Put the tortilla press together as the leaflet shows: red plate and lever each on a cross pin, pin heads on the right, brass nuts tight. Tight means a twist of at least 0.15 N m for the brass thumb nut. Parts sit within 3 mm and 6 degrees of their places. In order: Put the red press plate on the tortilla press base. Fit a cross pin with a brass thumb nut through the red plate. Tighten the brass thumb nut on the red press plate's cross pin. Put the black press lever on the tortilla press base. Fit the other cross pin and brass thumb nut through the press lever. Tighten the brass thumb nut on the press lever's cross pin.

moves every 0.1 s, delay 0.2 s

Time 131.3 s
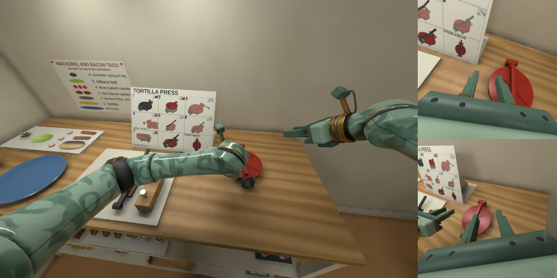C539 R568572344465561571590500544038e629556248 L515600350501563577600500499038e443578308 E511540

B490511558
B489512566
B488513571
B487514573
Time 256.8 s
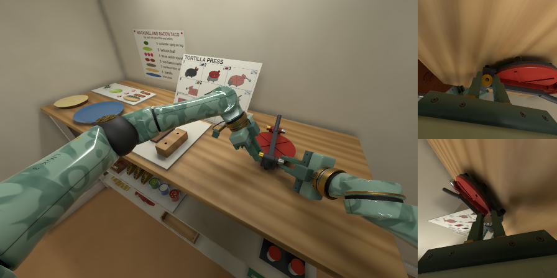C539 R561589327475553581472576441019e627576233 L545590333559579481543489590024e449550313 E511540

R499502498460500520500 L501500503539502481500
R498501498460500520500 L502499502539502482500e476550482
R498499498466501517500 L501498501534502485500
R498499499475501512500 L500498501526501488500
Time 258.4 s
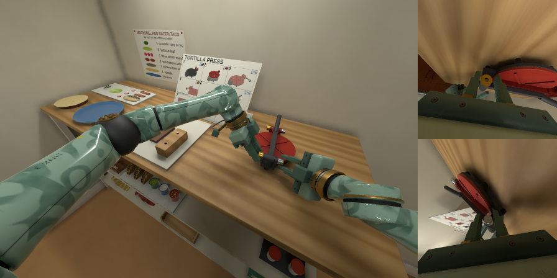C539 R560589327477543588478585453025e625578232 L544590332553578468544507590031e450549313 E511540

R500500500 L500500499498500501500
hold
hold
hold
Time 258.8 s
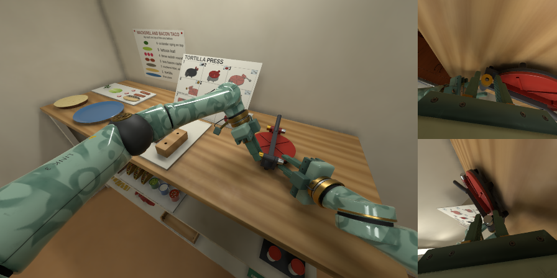C539 R560588327480534592483591463025e623584228 L544589332549577459543519588031e458548311 E511540

hold
R499500500493500504475 L499500500508500496469
R499501499484500508500 L499501501517500492500
R499502499473500513500 L499501503527500488500
R499502498465500517500 L499501504535500484500
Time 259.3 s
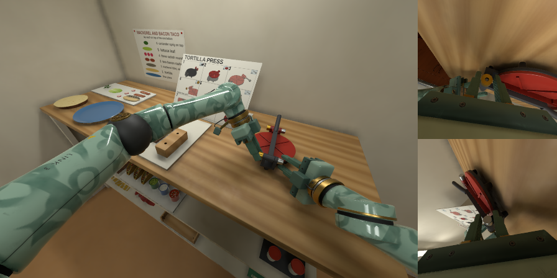C539 R560589327479537591480589459023e623583229 L544590332551578463544514589023e456549312 E511540

R499502498461501518500 L499501504539501482500
R499502498460501519500 L499500504540501481500
R499501498461501519500 L500499503540502481500e469538488
R498500498463501518500 L500498502538502483500e479556479
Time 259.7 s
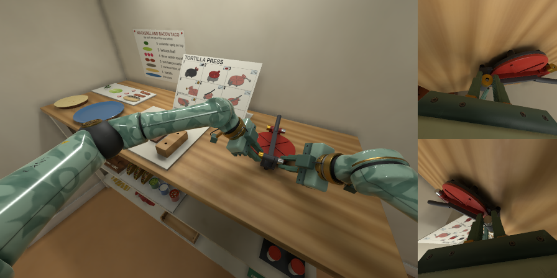C539 R560590327467570564464553423019e626572241 L545590333569572501539461583023e437554313 E511540

R498499498469501515500 L499498501532501486500
R499498499478502511510 L499498500523501490510
R499499500494502504507 L499499500507501497507
R500500501510501495500 L498501499491501505500
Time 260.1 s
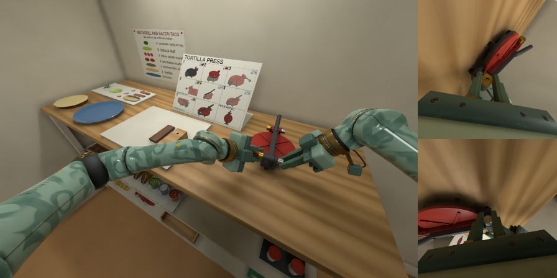C539 R560590325446582520458494409019e622564253 L545589334585541533522415548023e427575305 E511540

R502501501525501488500 L498502499476501512500
R502501502535501483500 L498501498465500517500
R502500502540500481500 L498501498461500520500e525452519
R501498503541500481500 L498500497459500521500
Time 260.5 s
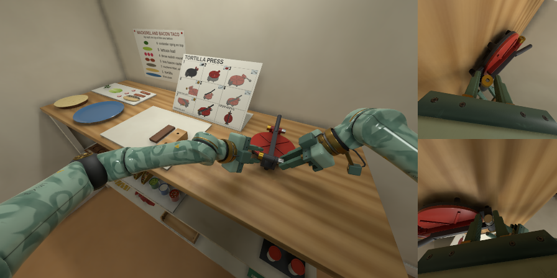C539 R560590326450582529457505410026e624565250 L545589334583548528527421555030e428570307 E511540

R501497503541500481500 L499500496459501520500
R501496502539500482500 L500500496461501519500
R500497500533500484500 L501499496467501515500
R500498499525500488474 L501498496476500511470
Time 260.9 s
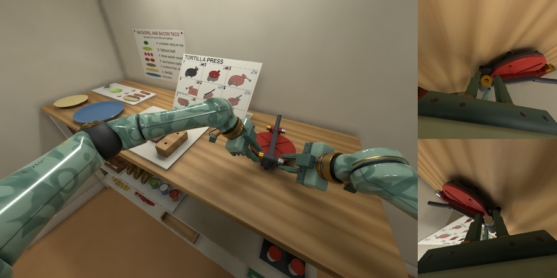C539 R560589327472562573468566432026e626574238 L544590333564576490542476587030e441553313 E511540

R499499499509500496500 L500499498491500504500
R499501499493501504500 L500500500508500497500
R499502500478501511500 L500500502522500490500
R499503499467500516500 L500500503533500485500
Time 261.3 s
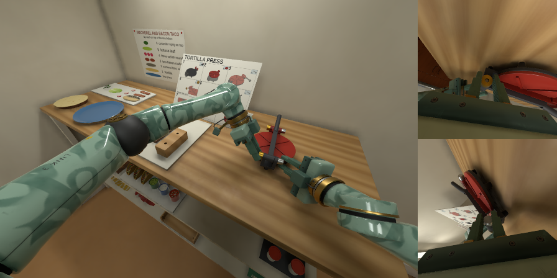C539 R560588327479537590481589459019e624582229 L544590332551578463544514589024e455549312 E511540

R499503498462500518500 L501500503538500482500
R499502498460501519500 L501500503539501481500
R498501498459501520500 L501499502539502481500
R498501498460501520500 L501498501539502481500
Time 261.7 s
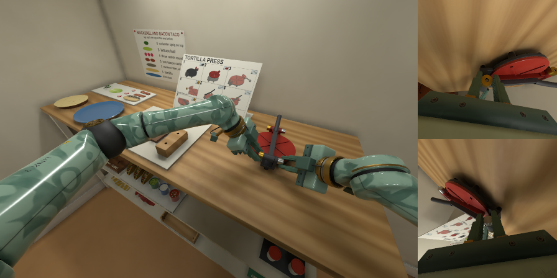C539 R561589327469567568465558426018e626572240 L545590333567574498540465585024e439554313 E511540

R498499498466501517500 L501497500534502483500
R498499499475501512500 L501498500526502488500
R499499500489501506510 L500499499512501495510
R499499501505501498507 L499500498496501503507
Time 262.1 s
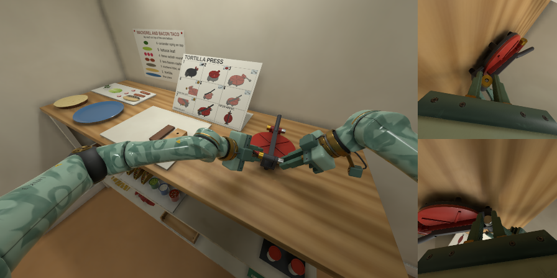C539 R560590325447582523457498410018e623564252 L545588334584543532523417550023e427571306 E511540

R500500501519501491500 L499501499481501510500
R501500501531500485500 L498502499469500515500
R502500502537500482500e508518472 L498502498463500518500
R502499503539500482500 L498501497461500520500
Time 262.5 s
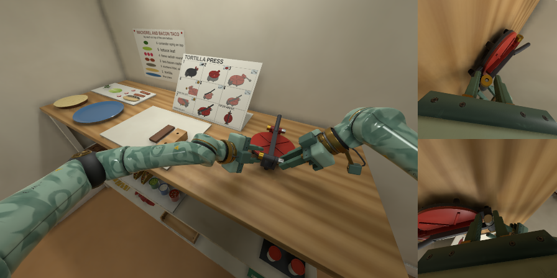C539 R560590325449582525457501410025e623564251 L545589334584545530525418552030e427569307 E511540

R502498503539501482500 L499500497461500520500
R501497502539501482500 L500500496461501519500
R500496501537500483500e492536469 L500499495463501517500
R500497500529500486500e488536473 L501498495471500513500
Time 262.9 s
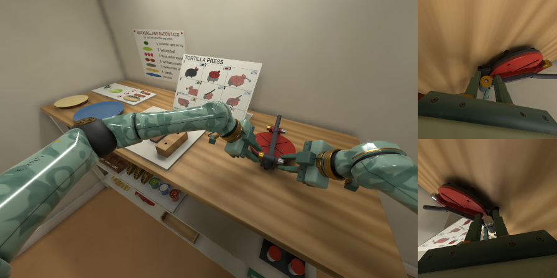C539 R560590327469566569465559427025e626573239 L544590334566575496541468585030e438551313 E511540

R501499500520501490500 L501499497481500509500e535501495
R501500500510501495500 L500500498490501505500
hold
hold
